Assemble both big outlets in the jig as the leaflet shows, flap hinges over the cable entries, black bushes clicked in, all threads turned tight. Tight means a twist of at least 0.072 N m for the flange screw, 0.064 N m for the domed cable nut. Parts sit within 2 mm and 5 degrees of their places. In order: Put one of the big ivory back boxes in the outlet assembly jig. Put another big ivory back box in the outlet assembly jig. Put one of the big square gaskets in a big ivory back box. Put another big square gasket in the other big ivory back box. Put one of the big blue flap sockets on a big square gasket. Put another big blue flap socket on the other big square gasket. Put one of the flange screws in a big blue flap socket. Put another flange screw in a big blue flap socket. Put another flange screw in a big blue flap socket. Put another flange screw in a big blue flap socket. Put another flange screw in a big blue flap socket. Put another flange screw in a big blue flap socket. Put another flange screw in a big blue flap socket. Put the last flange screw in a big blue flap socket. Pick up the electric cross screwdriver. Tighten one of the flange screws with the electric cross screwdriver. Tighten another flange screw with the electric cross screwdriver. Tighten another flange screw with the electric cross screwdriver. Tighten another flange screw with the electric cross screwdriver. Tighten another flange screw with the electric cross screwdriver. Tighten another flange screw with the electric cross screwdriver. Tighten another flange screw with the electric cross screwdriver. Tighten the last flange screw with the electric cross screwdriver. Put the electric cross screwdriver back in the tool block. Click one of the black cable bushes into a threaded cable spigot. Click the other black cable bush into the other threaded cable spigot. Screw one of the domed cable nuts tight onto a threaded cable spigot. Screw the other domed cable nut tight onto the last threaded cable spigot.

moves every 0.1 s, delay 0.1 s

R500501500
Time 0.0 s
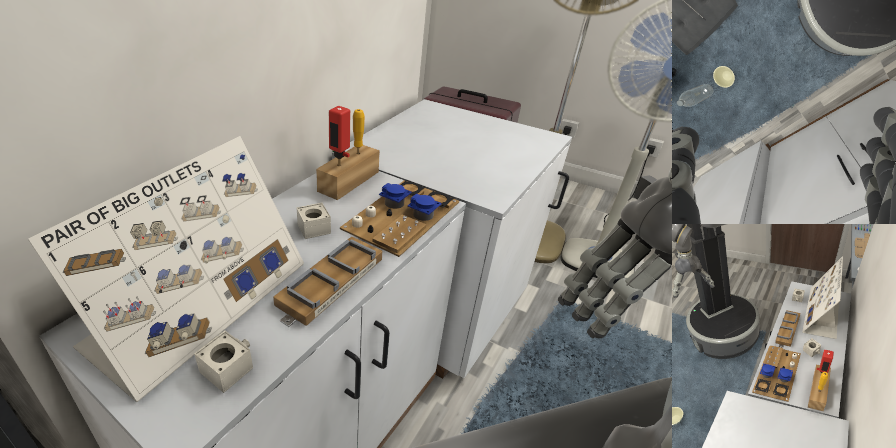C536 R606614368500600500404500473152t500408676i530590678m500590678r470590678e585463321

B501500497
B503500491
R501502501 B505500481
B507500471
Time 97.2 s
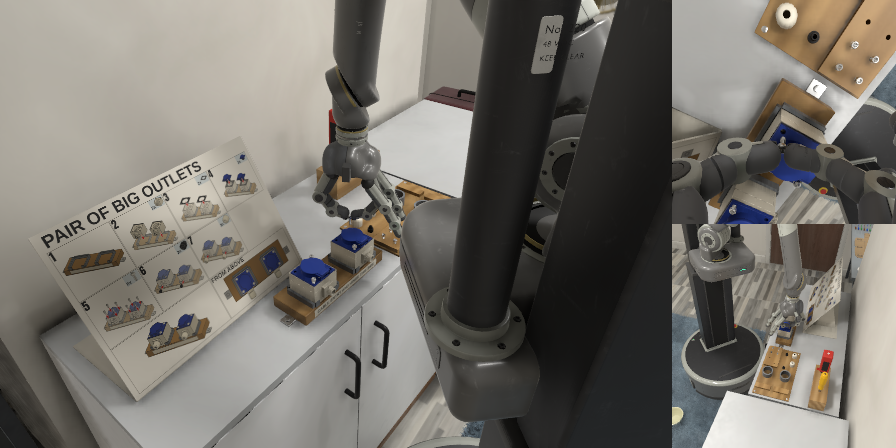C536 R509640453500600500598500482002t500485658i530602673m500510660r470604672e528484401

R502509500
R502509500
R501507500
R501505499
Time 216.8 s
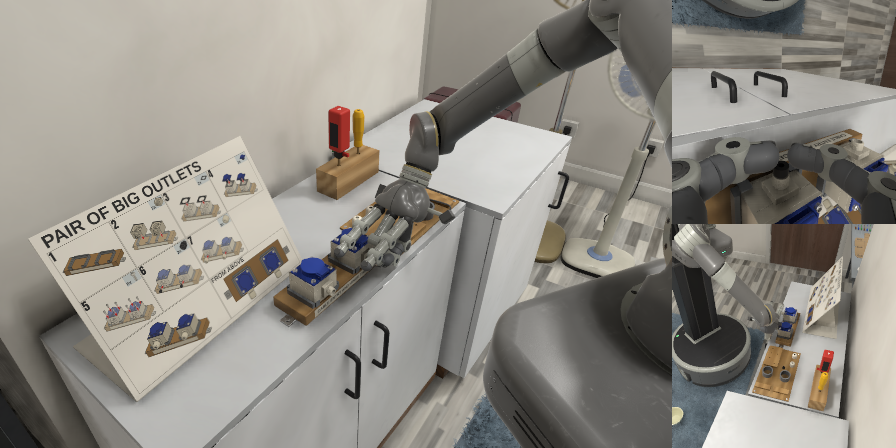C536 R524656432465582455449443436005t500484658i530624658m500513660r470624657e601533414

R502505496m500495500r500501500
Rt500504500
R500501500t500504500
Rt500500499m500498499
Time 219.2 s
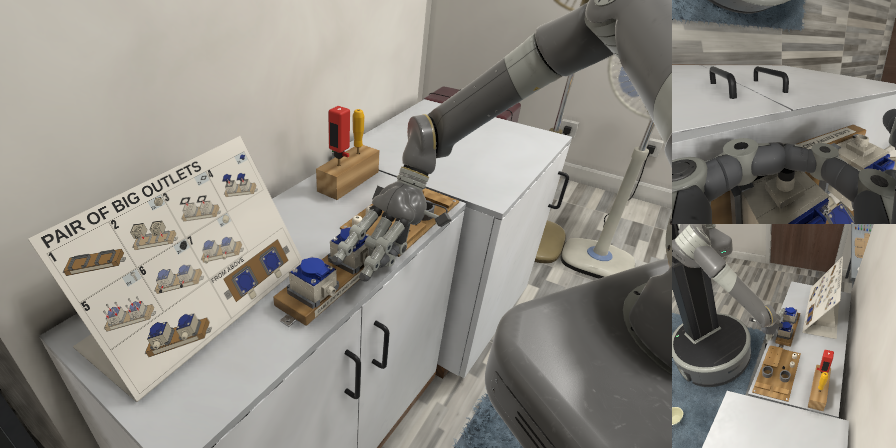C536 R522657433464582456449443436000t500490656i530596676m500506659r470608670e600535415

Rr500495503
R497500502r500495502
R497501502r500497501
R498501501500499500500r500497501
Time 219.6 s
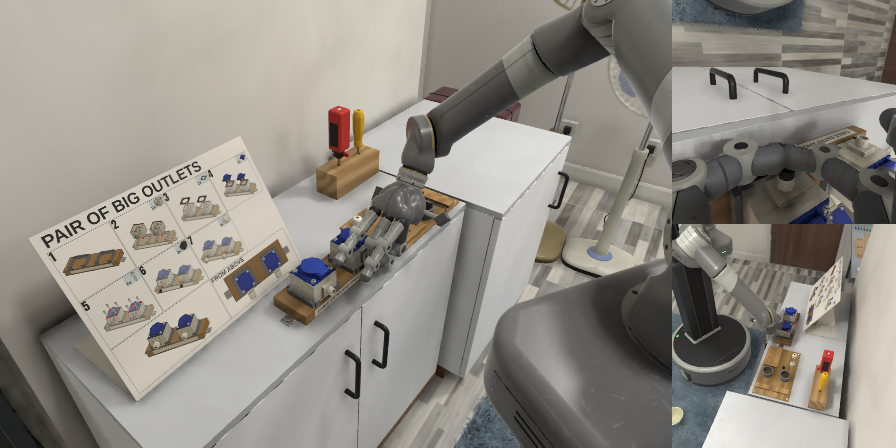C536 R522657433464582455449442436000t500490656i530595676m500506659r470601674e599535415

R502500498r500496502
R505500495r500495502
R504501495
hold
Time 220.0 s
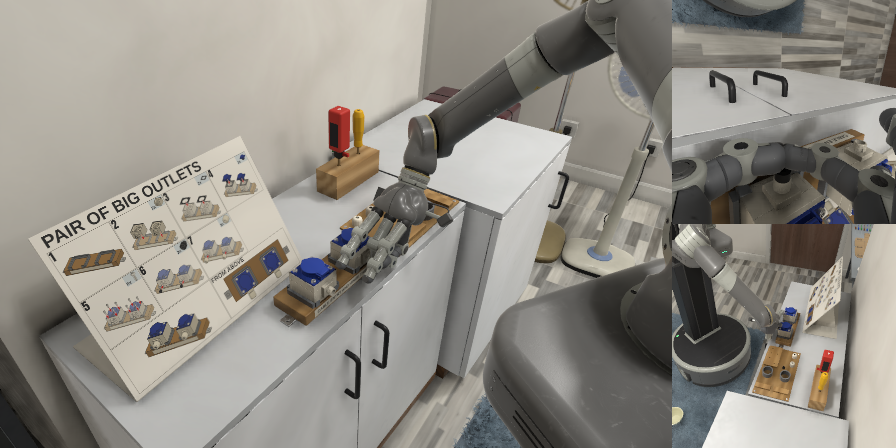C536 R523657432464582455450442436000t500490656i530594677m500506659r470596676e600534414

hold
R502501499
R511499494501501499500t500514491i500504498m500475482r500504498
R520496491501504499500t500504496i500516491m500490492r500515492
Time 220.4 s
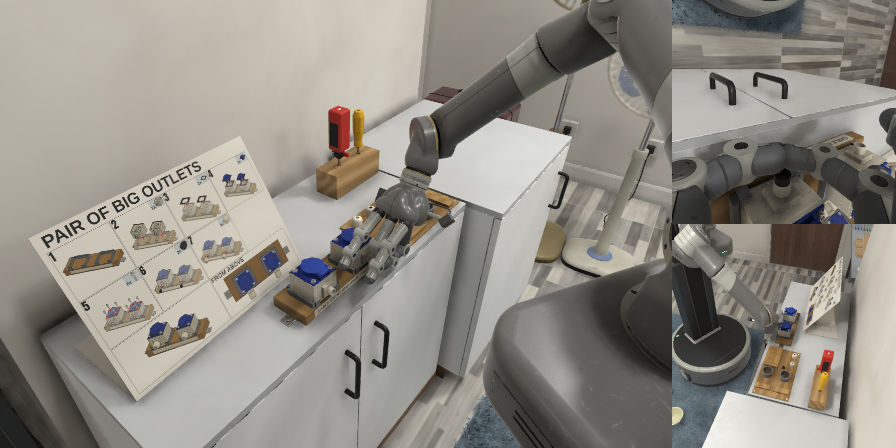C536 R524657431465582455449443436000t500490656i530595676m500506659r470595676e601534414

R523490499503510498500t500493501i500521488m500507500r500521488
R522484511505517495500t500489502i500521487m500513501r500522486
R516483523506525492500i500515488m500512502r500517487
R510486532507531490500i500510492
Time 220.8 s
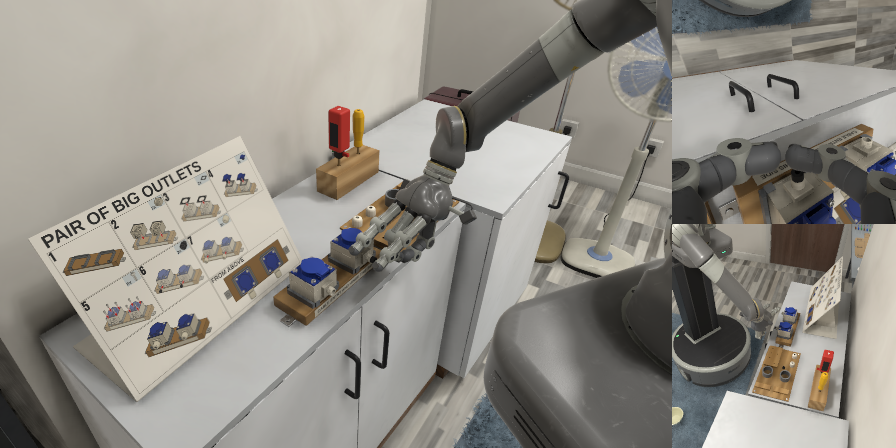C536 R534651434462587468434450445008t500483657i530617663m500514659r470618663e608523410

R505492538506533488500t500498501m500502501
R502497542505534488500
R499503544503534487500
R498507546502534486500
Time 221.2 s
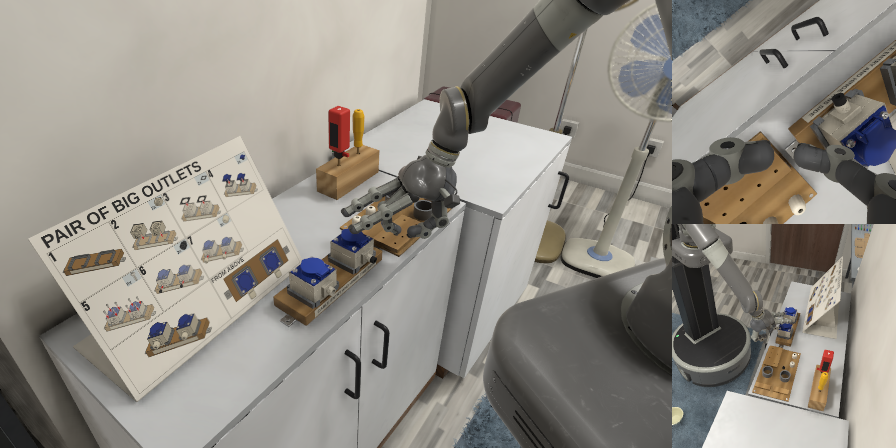C536 R536648451468595493407467484016t500479658i530625657m500518660r470625657e600510405

R496510547500534486500t500501500m500499500
R495512547499534486500
R495511546498531487500
R495510542497526489500
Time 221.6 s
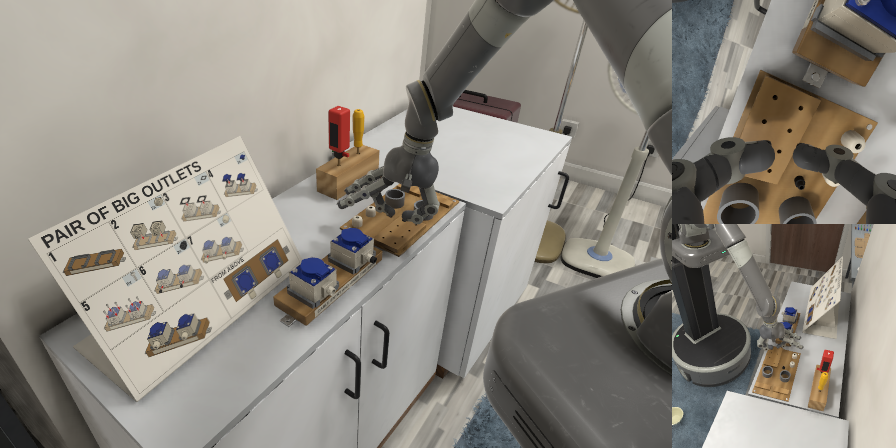C536 R535652472488599503407487534014t500480658i530624657m500518660r470625657e574512407

R495509540497522491500
R495507539498515494500
R496505535499508497500
R499503520500504499500
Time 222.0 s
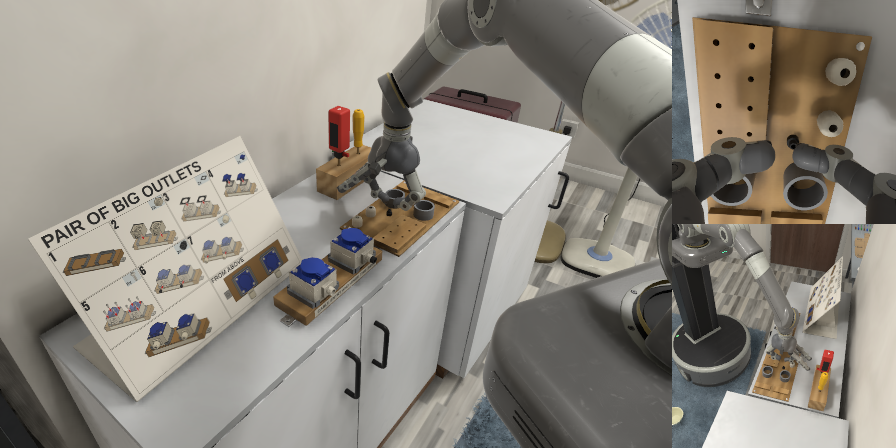C536 R533655490500600500420500560014t500480658i530624657m500518660r470625657e559530411

R500502506
hold
hold
hold
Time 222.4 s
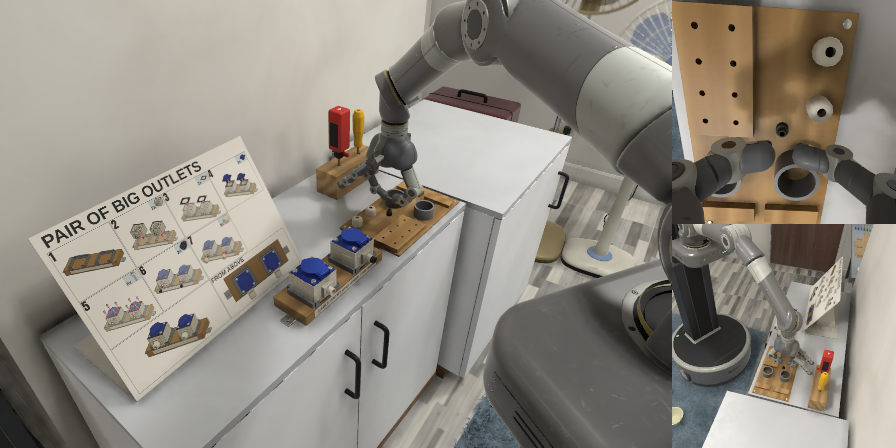C536 R533655493500600500422500562014t500480658i530624657m500518660r470625657e558537412

hold
R501501499
hold
hold
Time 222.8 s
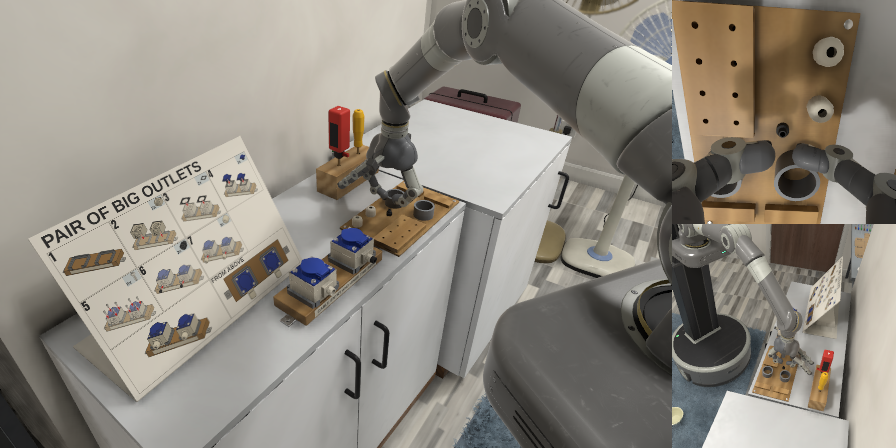C536 R533655493500600500422500562014t500480658i530624657m500518660r470625657e558537412

R500502500
R500510500
R500518500499500500500
R500519500
R500514500t500504500m500495500
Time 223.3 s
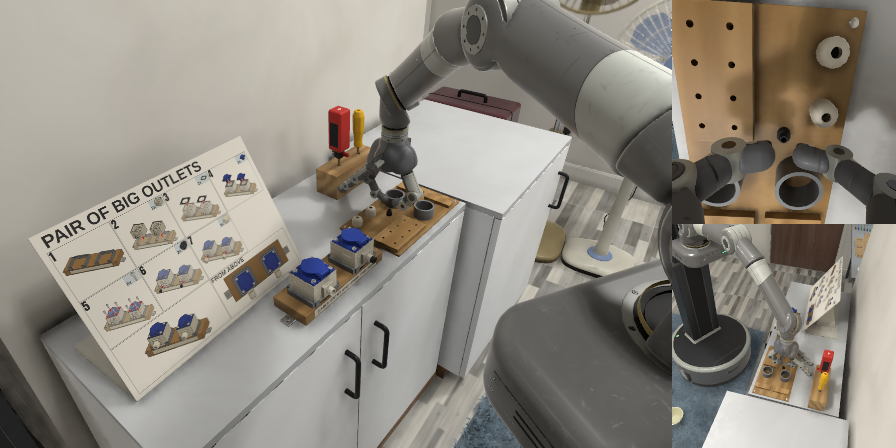C536 R534659493500600500422500562014t500480658i530624657m500518660r470625657e558540413

R500508499t500505500
R500503500m500495500
Rt500504500m500494500
Rt500504500m500495500
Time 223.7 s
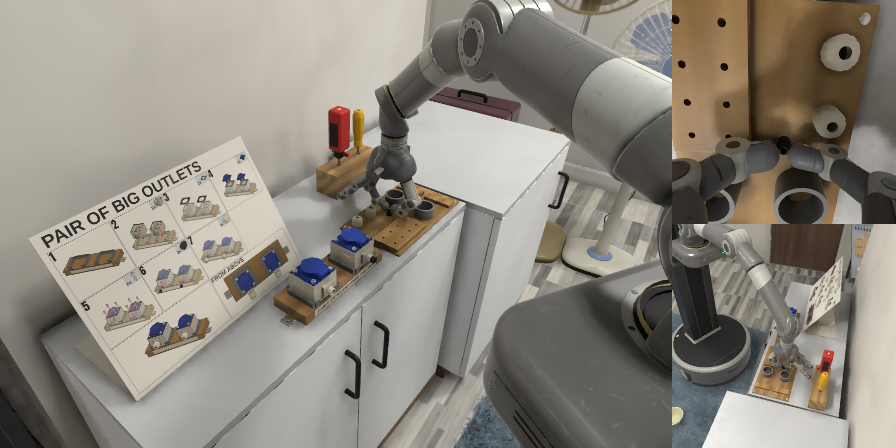C536 R534663493500600500422500562006t500484658i530624657m500513660r470625657e558543413

Rt500504500m500495500
Rt500500499m500497498r500499501
Rt500501497i500496503m500496496r500495504
R500500500i500494505r500493506
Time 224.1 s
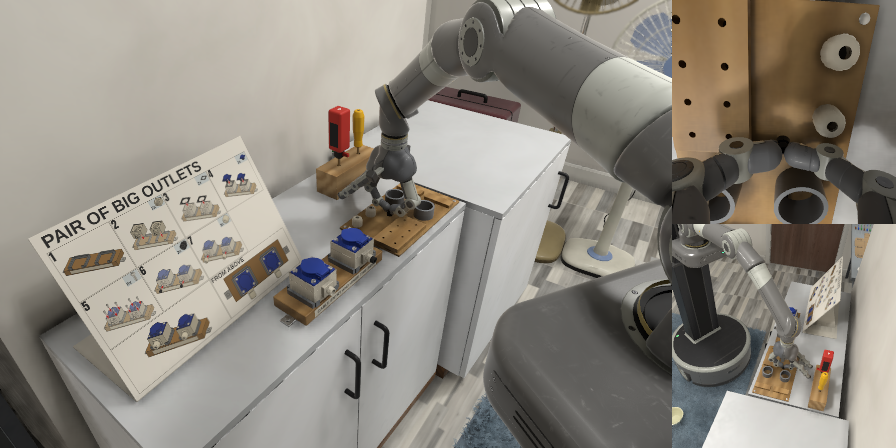C536 R534663493500600500422500562001t500486659i530624657m500511662r470625657e558543413

R500491500t500504498i500493506m500495497r500492506
R499479498499500501500i500497502m500495498r500493505
R495469490494500505500i500499501r500493505
R491465480488500509500
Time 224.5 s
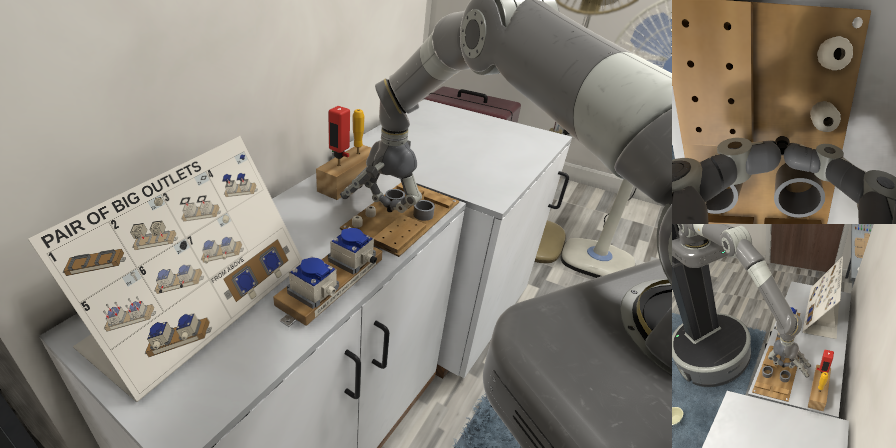C536 R533658493499600499422500562002t500485658i530615665m500510660r470616663e559539413

R488469472482500513500i500497502r500495504
R485476467478500516500i500499501r500495504
R483483465477500518500i500499500r500494504
R482487462476500519500i500499501
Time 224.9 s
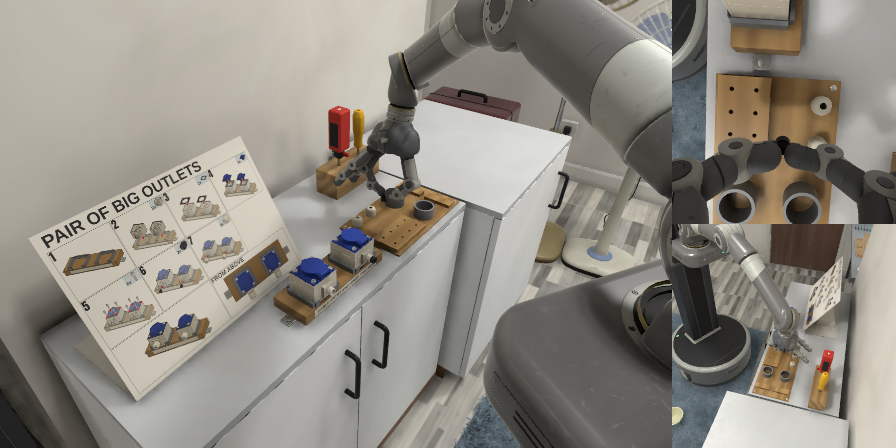C536 R528644481482595476421501562002t500486658i530613667m500510661r470610668e566534414

R481490460476500519500
R481493460476500519500i500497502
R481496460476500518500i500501499
R481501460477500517500
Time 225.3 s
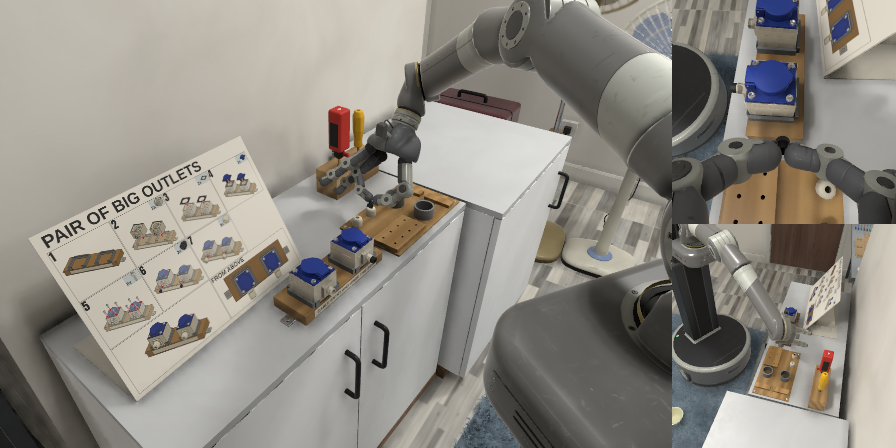C536 R519638463458573447421500561002t500486658i530612668m500510661r470606671e573543416

R483507465483501513500i500499500
R486511472489501508500
R492511484495500504500i500496503
R498511494i500495503
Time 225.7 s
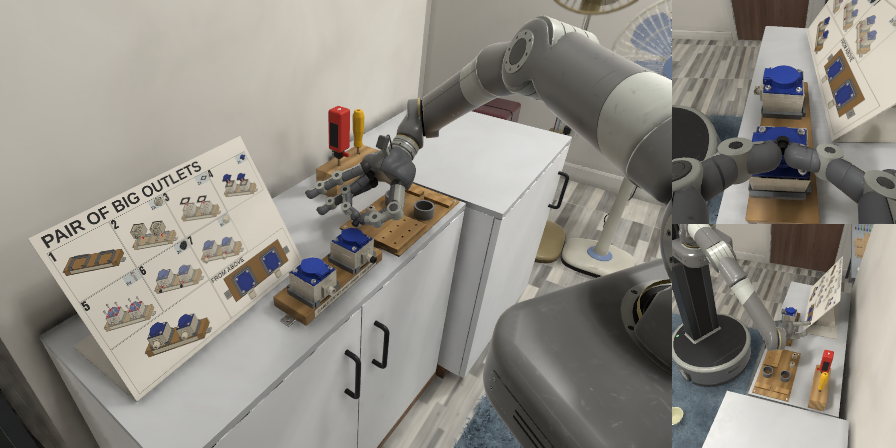C536 R511639448446549431422500562002t500486658i530611668m500510661r470606671e576552418

hold
Ri500498501
Ri500499500
R500502501
